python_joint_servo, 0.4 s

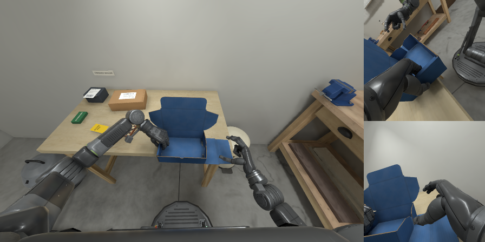R joints -35 33 -2 123 33 10 44, 350 -211 980, 64 70 -33, 74 -43 52, 80, tips 15 -1 125, 23 94 126, 6 94 125, -10 41 66, -21 39 60. L joints 41 32 -49 88 84 -81 -68, 412 106 890, 0 -1 -100, 27 96 -1, 5, tips 16 -36 124, 22 -58 125, 4 -55 124, -12 -52 121, -27 -54 109. Torso joints 391. Base. Head -1 48. Camera 69 -2 1481, 67 -1 -74, -2 -100 0
right.servo_j([-0.611, 0.568, -0.040, 2.144, 0.573, 0.172, 0.768])
right.gripper.move(0.080)
right.move_thumb(0.015, -0.001, 0.125)
right.move_index(0.023, 0.094, 0.126)
right.move_middle(0.006, 0.094, 0.125)
right.move_ring(-0.010, 0.041, 0.066)
right.move_little(-0.021, 0.039, 0.060)
left.servo_j([0.722, 0.552, -0.860, 1.530, 1.467, -1.415, -1.181])
left.gripper.move(0.005)
left.move_thumb(0.016, -0.036, 0.124)
left.move_index(0.022, -0.058, 0.125)
left.move_middle(0.004, -0.055, 0.124)
left.move_ring(-0.012, -0.052, 0.121)
left.move_little(-0.027, -0.054, 0.109)
torso.move(0.391)
base.move(0.000, 0.000, 0.000)
head.move(-0.018, 0.837)

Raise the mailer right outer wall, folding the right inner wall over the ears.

right.move_thumb(0.015, 0.000, 0.125)
right.move_ring(-0.010, 0.041, 0.067)
left.servo_j([0.723, 0.552, -0.862, 1.533, 1.470, -1.422, -1.188])
left.gripper.move(0.000)
left.move_thumb(0.015, -0.047, 0.121)
left.move_index(0.021, -0.051, 0.123)
left.move_middle(0.004, -0.052, 0.123)
